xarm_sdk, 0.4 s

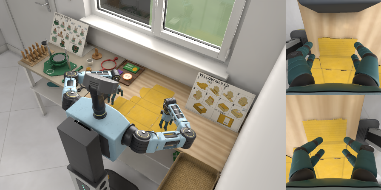R 480 -187 60, -6 0 -100, -100 1 6, 50, tips 19 -33 131, 19 33 131, -19 33 131, -19 -33 131. L 486 260 58, -7 0 -100, 100 0 -7, 101, tips 19 59 131, 19 -59 131, -19 -59 131, -19 59 131. Base. Camera -531 -607 1492, 59 36 -72, 55 -84 3
right.set_servo_cartesian([479.8, -187.1, 59.6, 176.7, 0.0, -90.6])
right.set_gripper_position(379)
right.move_thumb(18.6, -33.1, 131.1)
right.move_index(18.6, 33.0, 131.1)
right.move_middle(-18.6, 33.0, 131.1)
right.move_ring(-18.6, -32.6, 131.3)
left.set_servo_cartesian([485.8, 259.7, 57.7, -176.0, 0.0, 89.9])
left.set_gripper_position(771)
left.move_thumb(18.7, 58.7, 131.3)
left.move_index(18.6, -58.8, 131.0)
left.move_middle(-18.6, -58.9, 131.0)
left.move_ring(-18.6, 58.8, 131.3)
base.move(0.0, 0.0, 0.0)

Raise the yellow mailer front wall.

right.set_servo_cartesian([418.2, -109.7, 50.1, 191.0, -0.1, -90.1])
right.set_gripper_position(384)
right.move_thumb(18.6, -33.3, 131.1)
right.move_index(18.6, 33.4, 131.2)
right.move_middle(-18.6, 33.4, 131.2)
right.move_ring(-18.6, -32.9, 131.3)
left.set_servo_cartesian([522.7, 161.9, 49.5, -177.7, -0.1, 90.3])
left.set_gripper_position(773)
left.move_thumb(18.7, 58.9, 131.3)
left.move_index(18.6, -58.6, 130.9)
left.move_middle(-18.6, -58.6, 130.9)
left.move_ring(-18.6, 58.7, 131.1)
base.move(0.3, -0.2, 0.0)
